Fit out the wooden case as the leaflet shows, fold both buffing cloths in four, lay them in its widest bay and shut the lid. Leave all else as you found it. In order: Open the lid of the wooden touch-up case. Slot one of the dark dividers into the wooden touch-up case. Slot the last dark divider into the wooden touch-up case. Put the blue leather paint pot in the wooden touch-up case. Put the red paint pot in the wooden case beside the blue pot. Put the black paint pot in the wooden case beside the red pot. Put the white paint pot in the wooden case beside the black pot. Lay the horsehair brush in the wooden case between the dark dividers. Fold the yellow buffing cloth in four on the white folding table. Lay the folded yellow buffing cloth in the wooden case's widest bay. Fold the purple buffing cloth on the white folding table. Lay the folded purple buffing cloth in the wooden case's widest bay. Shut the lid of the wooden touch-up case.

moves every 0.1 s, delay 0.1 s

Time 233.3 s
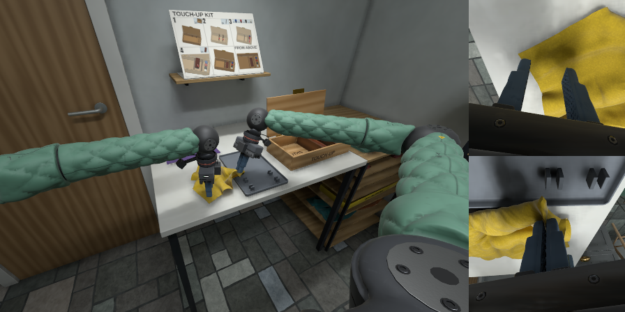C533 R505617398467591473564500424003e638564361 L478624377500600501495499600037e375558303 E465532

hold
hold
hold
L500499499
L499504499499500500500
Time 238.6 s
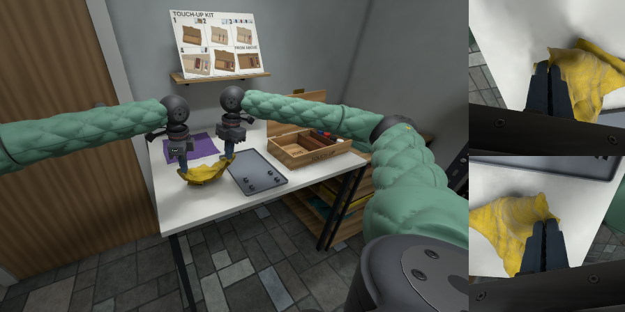C533 R494599399494600493573500431003e617562376 L454600381500600500500500600002e363546293 E465532

R487476515 L484476515
R488476517502499499500 L486477516
R488476518 L485476517
R488474519502499499500 L484475517
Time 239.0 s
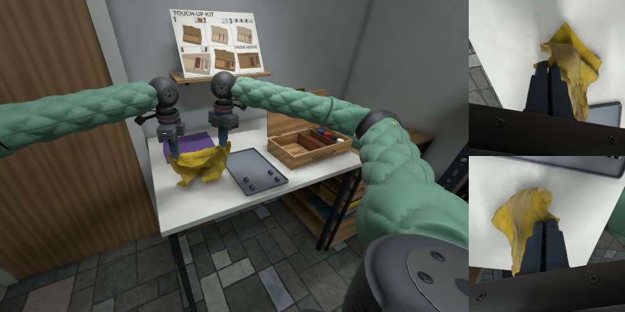C533 R488589407496600496574500433003e609560381 L447590388500600499500501600002e364541293 E465532

R488474519 L484475517
R488475518502499499500 L485475516
R488475518502499499500 L485475516e511491507
R487475519501499499500 L485474517e513490508
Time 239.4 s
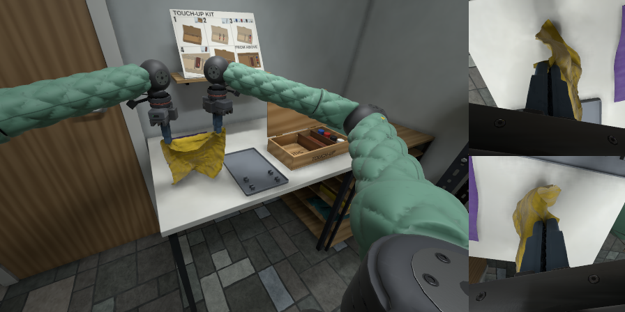C533 R483579415497600498575500434003e600557385 L441580396500600499500501600002e366536294 E465532

R486471522502499498500e471489511 L482471520e515490509
R484469524e470481510 L480470522e517489510
R487473519502499499500e476476507 L483473518
R492481513e482484505 L489481511
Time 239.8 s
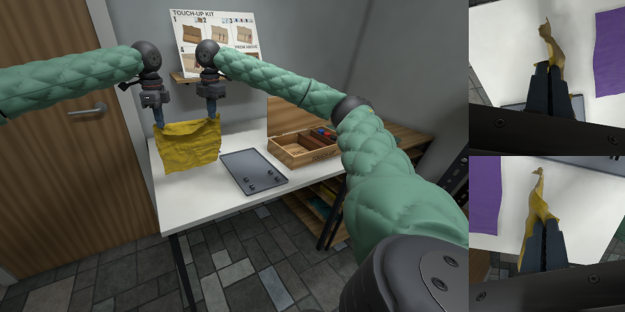C533 R477567425500600499576500435003e591548388 L433568405500600499500501600002e371530296 E465532

R496490505 L495490504
hold
hold
hold
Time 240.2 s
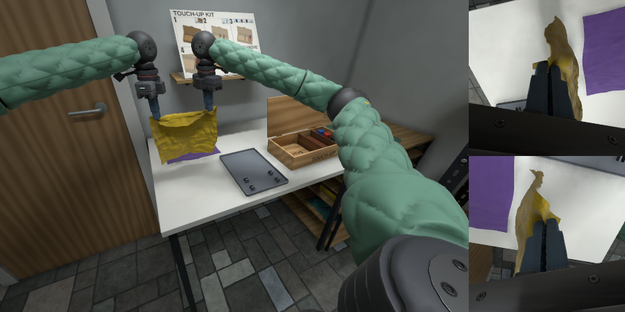C533 R475564428500600500576500435003e589547388 L431565407500600500500500600002e372529296 E465532

hold
hold
hold
hold
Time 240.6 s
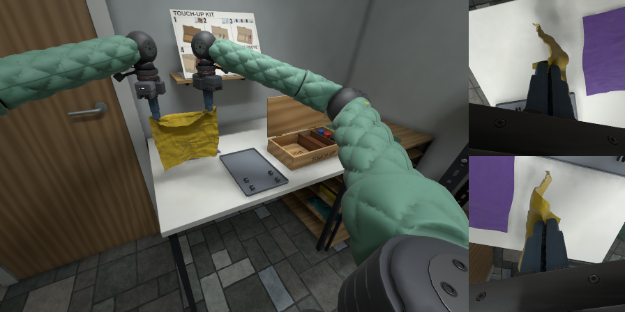C533 R475564428500600500576500435003e589547388 L431565407500600500500500600002e372529296 E465532

hold
hold
hold
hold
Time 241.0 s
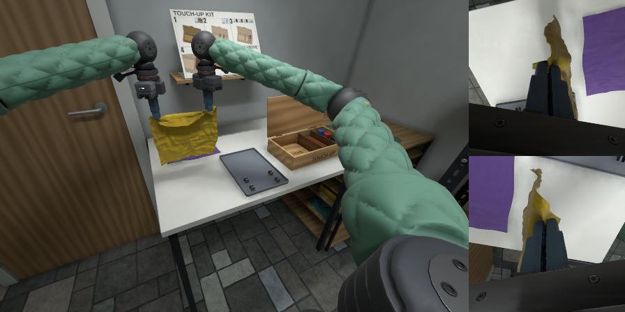C533 R475564428500600500576500435003e589547388 L431565407500600500500500600002e372529296 E465532

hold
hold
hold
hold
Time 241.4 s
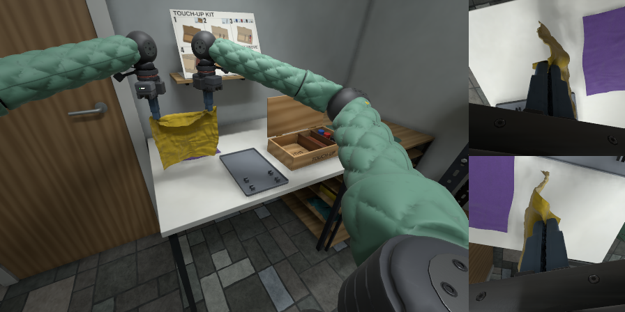C533 R475564428500600500576500435003e589547388 L431565407500600500500500600002e372529296 E465532

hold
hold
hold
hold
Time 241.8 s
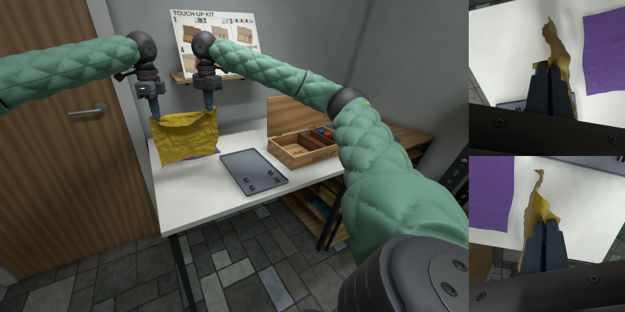C533 R475564428500600500576500435003e589547388 L431565407500600500500500600002e372529296 E465532

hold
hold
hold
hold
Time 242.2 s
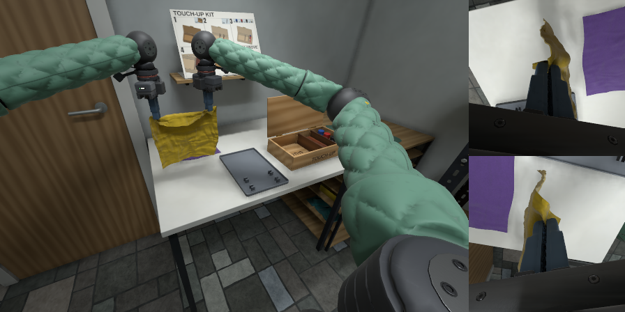C533 R475564428500600500576500435003e589547388 L431565407500600500500500600002e372529296 E465532

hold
R498503504 L497503504
R496508509500499499500 L495508509
R496512508 L496512508
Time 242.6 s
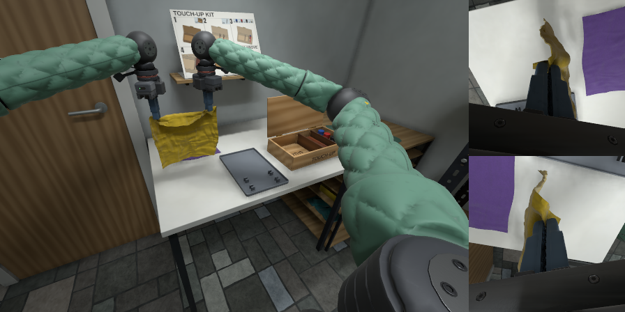C533 R475565429499600500576500435003e589547388 L431566408500600500500500600002e372529297 E465532

R497513504501500499500 L498512503
R501512497 L500510496
R504510490 L503509490
R506510485 L506511485
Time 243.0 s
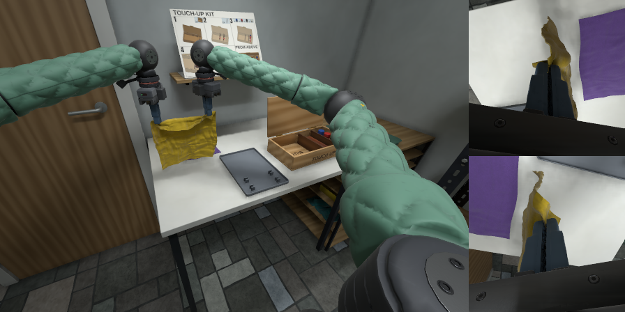C533 R475572430501600500577500436003e589550388 L430572409500600500500500600002e372533297 E465532

R507511484 L506512483
R507513483 L506513483
R507514482e509505497 L507514482
R509516481e511506496 L508517480e494512497
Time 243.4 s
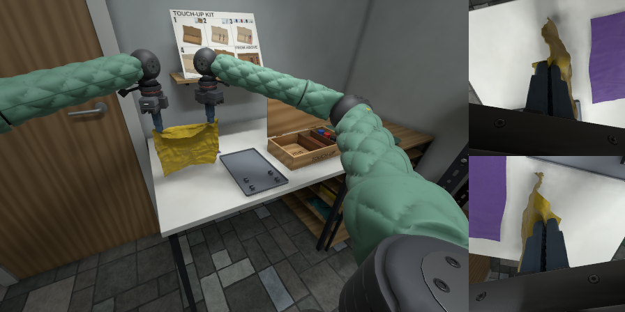C533 R477578424501600501577500436003e595553387 L433578403500600500500500600002e367537295 E465532

R509516480 L508517480e495511498
R508517480 L509517480e495512498
R509519480 L508519480
R509520480 L507519480
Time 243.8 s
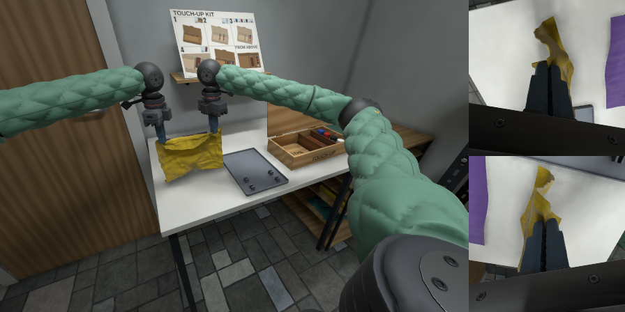C533 R481586416501600501577500436003e601555384 L437586395500600500500500600002e362540292 E465532

R509519481 L508520480
R508518481 L509519480
R508518481 L508518480
R509518480 L507519480
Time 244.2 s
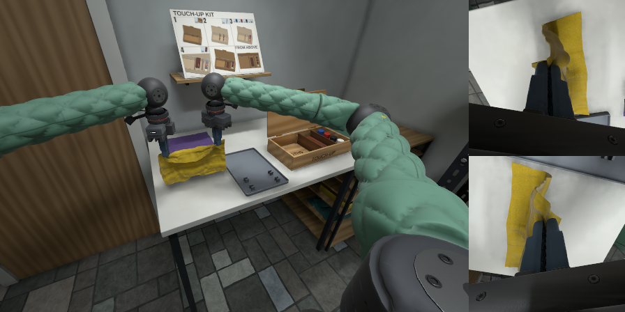C533 R485595408501600501577500436003e607559382 L441595387500600500500500600002e359546290 E465532

R509519480 L508519481e497513499
R509520481 L508519480e497510498
R509519481 L508518480
R509519480e509508495 L508519480
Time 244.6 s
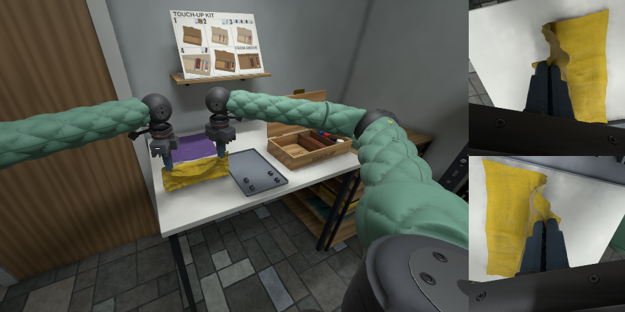C533 R489604401501600501577500436003e613562379 L444604380500600500500500600002e356549288 E465532

R508517481e507503496 L508518481
R508519480 L508520480500501500500
R509519481 L508520480
R509517482 L508516481
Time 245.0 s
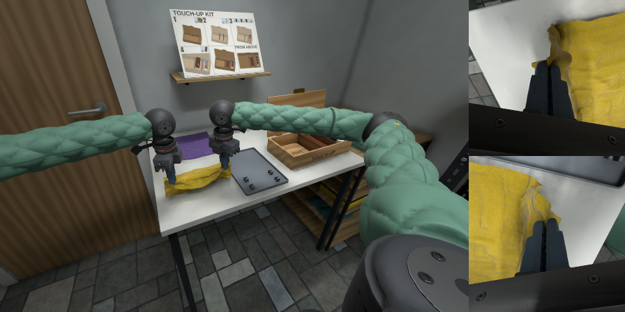C533 R492612393501600501577500436003e617562377 L448612372500600500501500600002e354553286 E465532

R509519480 L508520480
R508517481 L507518481
R508516482 L507516481
R508514483 L507513482
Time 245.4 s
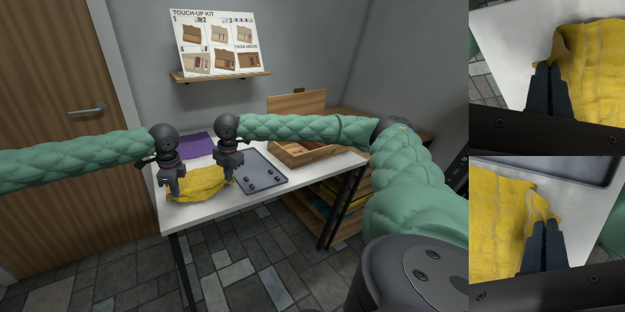C533 R496620385501600501577500436003e622565374 L451620364500600500501500600002e353558285 E465532

R507510484 L506510484e500506500
R507509483 L507510483
R508508482 L508509482
R507506485 L506507484
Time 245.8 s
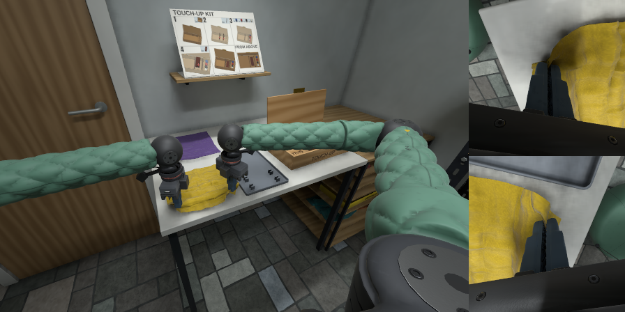C533 R499625379501600501577500436003e624566372 L454625358500600500501500600002e352560284 E465532

R505504490 L504503489
R502502494 L502501494
hold
L499499499
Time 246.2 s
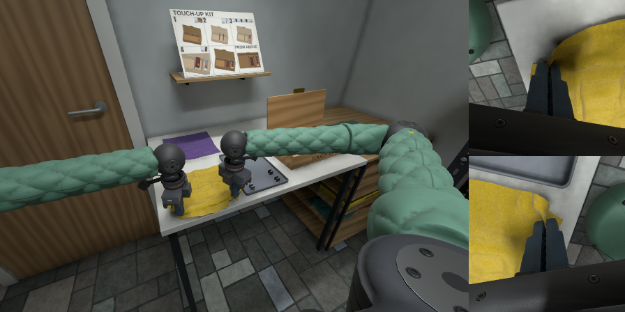C533 R501628375501600501577500436003e626567371 L456628354500600500501500600002e351561284 E465532

R500498499500500500500
R500498499500500500534 L499499498500500500534
hold
L500498499
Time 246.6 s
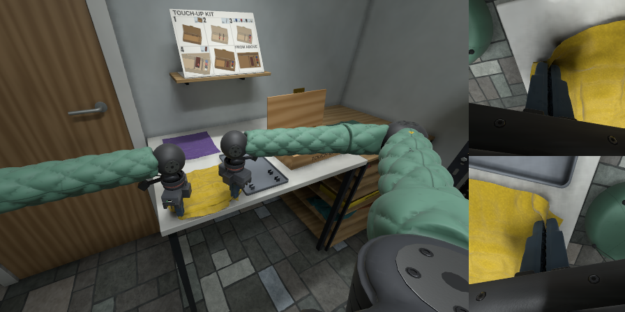C533 R501628375500600500577500436003e626567371 L456628354500600500501500600006e351562284 E465532

L500498499
hold
hold
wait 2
R500497499e498497501 L500497499e501501502
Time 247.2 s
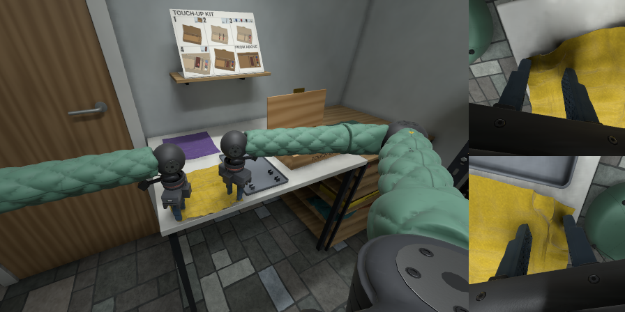C533 R501628375501600500577500436037e626567371 L456628354500600500501500600036e351561284 E465532

R500492499e498493501 L500493499e502496503
R500486498e498488502 L500486499e502490501
R500480498e498485502 L500481498e502487501
R500475499e497482502 L500475498e502483501
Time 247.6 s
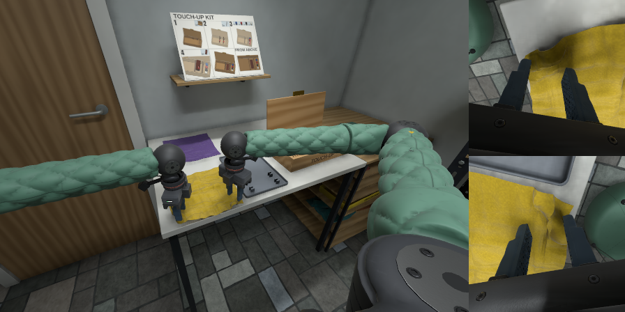C533 R501628375501600500577500436037e626566371 L456628354500600500501500600036e351561284 E465532

R499475499e498482502 L500475499e502481502
R499479499e497483502 L500479499e502484502
R500479499e498481502 L500479499e502483501
R500481498e498483501 L500481499e502485502
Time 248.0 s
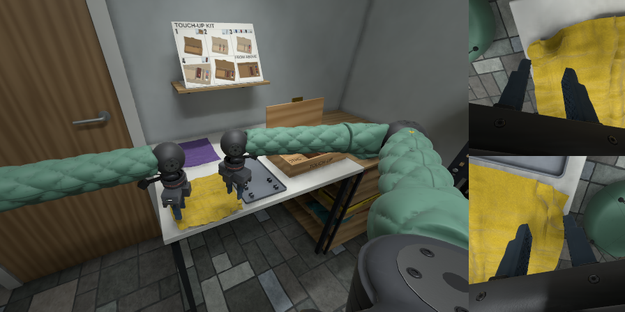C533 R501627375501600500577500436037e626567371 L456627354500600500501500600036e351562284 E465532

R500479498e498483501 L500479499e502484502
R500477499e498480502 L500477499e502482501
R500478499e498481502 L500478498e502483501
R500481498e497485502 L500482498e502486501
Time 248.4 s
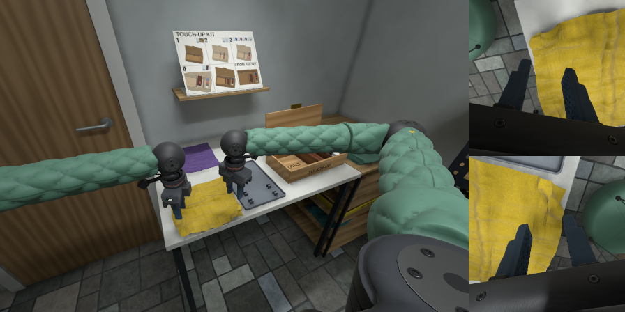C533 R501626375501600500577500436037e626566370 L456627353500600500501500600036e351561284 E465532

R499482499e497484502 L499482499e502485502
R499478499e497481502 L499478499e502482502
R500476498e498479502 L500476499e502481501
R500479498e498482501 L500479498e502484502
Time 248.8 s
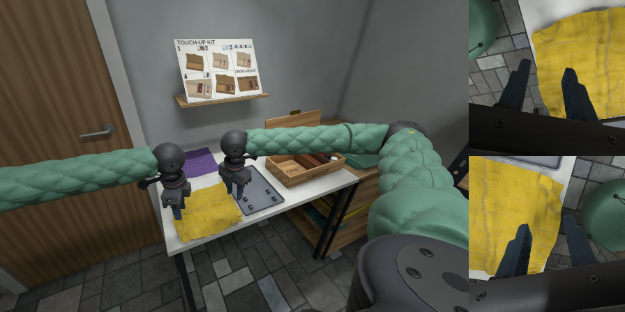C533 R501627374501600500577500436037e626568370 L456627353500600500501500600036e351563283 E465532

R500479499e498482502 L500479498e503484502
R500480499e497483502 L500480499e503484502
R500484498e497484502 L500485499e503487502
R499489498e497488502 L500490499e502490502
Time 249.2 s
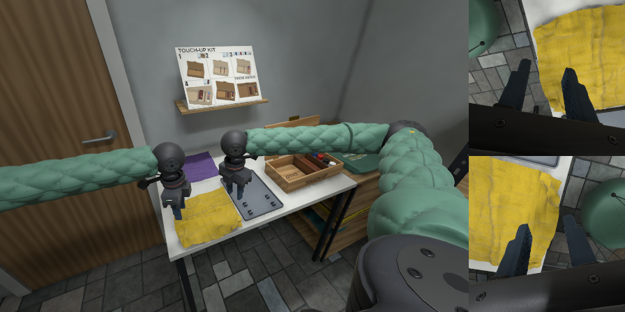C533 R501627374501600500577500436037e626566370 L456628353500600500501500600036e351562283 E465532

hold
hold
R500498499
hold
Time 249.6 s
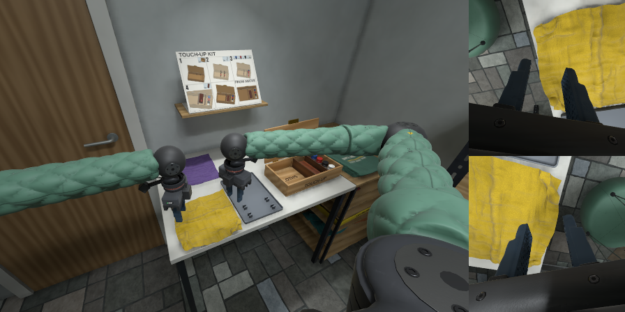C533 R501629374501600500577500436037e626567370 L456629353500600500501500600036e352562283 E465532

hold
R498500497500508500503 L496500510500505500503
R497502496500515500504 L492502522500511500504
R496504496500518500500 L491503526500513500500
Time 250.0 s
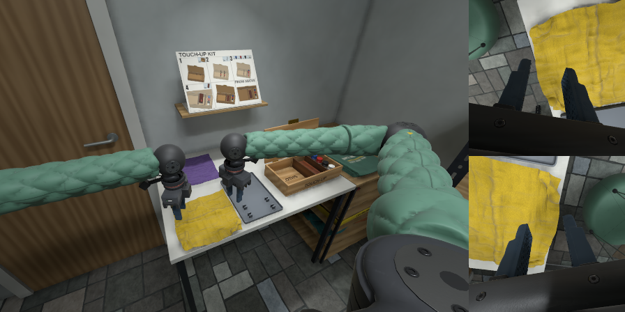C532 R500630374501600500569500428041e626568371 L454630359500600500509500600040e353563285 E465532

R496504496500518500500 L491503527501513500500
R497503496500518500500 L491503527501513500500
R497503496500518500504 L491503527501513500505
R496503495500519500500 L491503527501513500500
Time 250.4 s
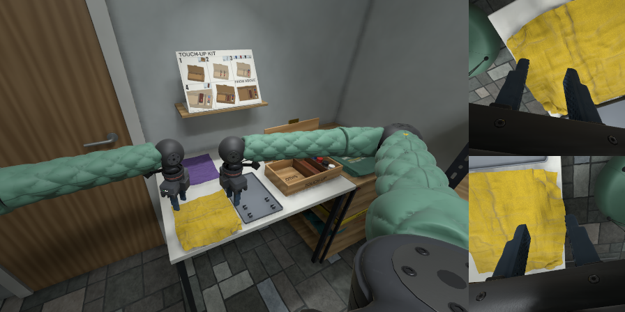C533 R499632373501600500547499412045e624569371 L451632370500600500528500596045e356564287 E465532

R496503495501519500500 L491503527500513500500e512502511
R497503496501518501500e494500503 L491503526500513500500
R497504496500518501504e495499503 L491503527501513500504
R496503496500518500500e493504504 L491503526501513500500
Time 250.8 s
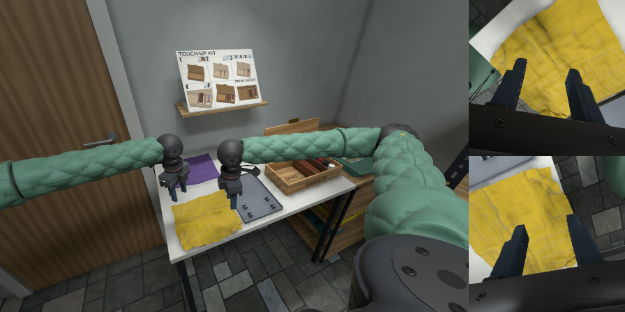C533 R498634371500600500521500402049e623569372 L447634383500600500546500589049e360564291 E465532

R495504495500517500500e493508504 L491504525501513500500
R495504495500517500500e494506504 L494505525501513500500
R495505495500518500500e494506504 L498507523501513500500
R493506495500519500500e490506506 L501507517500511501500
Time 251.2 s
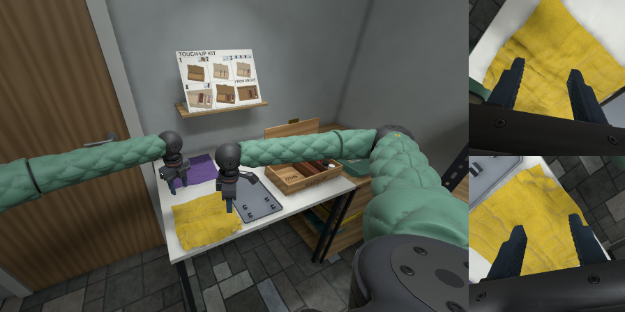C533 R496637370500600500494500400049e621571373 L444637394501600500563500578049e365566295 E465532

R491508494500518500503e489505507 L504506512500509501500
R490509494500517500500e488507507 L507507509501509500500
R490509493500517500500 L509507508501509500500
R490510493500518500500 L511510507501509500500
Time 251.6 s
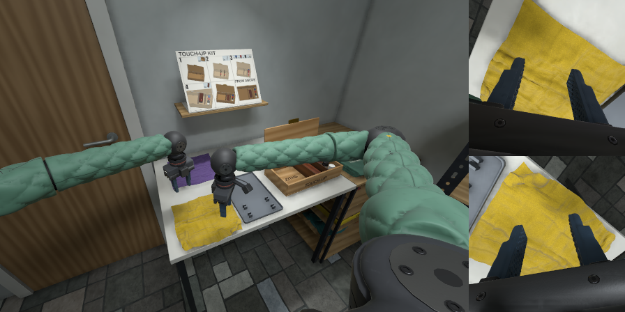C533 R492641368500600500468500405049e616574376 L447641399500600500573500568049e370568299 E465532

R490509494500518500500 L510510508500508500500
R489510494500518500500 L511510507500508500500
R489510494500517500500 L511509507500508500500
R489510493500517500500 L511509506501509500500
